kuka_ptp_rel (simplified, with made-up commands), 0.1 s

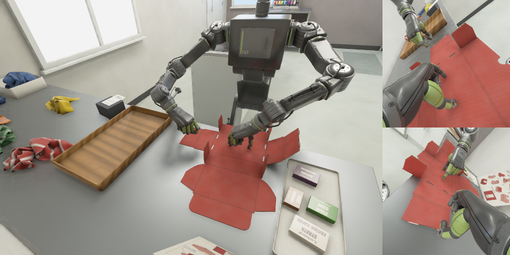R joints 55 34 -49 62 95 -75 -68, 560 -188 900, 1 10 -99, 15 98 10, 26, tips 16 19 106, 17 75 107, 6 44 74, -10 40 66, -21 39 60. L joints 72 26 -90 71 106 -50 -50, 533 42 877, 1 0 -100, -12 99 0, 45, tips 15 -5 125, 15 -86 125, 6 -44 73, -10 -41 64, -21 -39 58. Torso joints 468. Base. Camera 1168 131 1450, -71 -36 -60, -41 91 -6

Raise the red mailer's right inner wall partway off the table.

R: PTP_REL {A1 -0.95, A2 0.19, A3 0.19, A4 -0.92, A5 0.52, A6 -0.79, A7 -3.02}
R: GRIP(26.0)
L: GRIP(47.2)
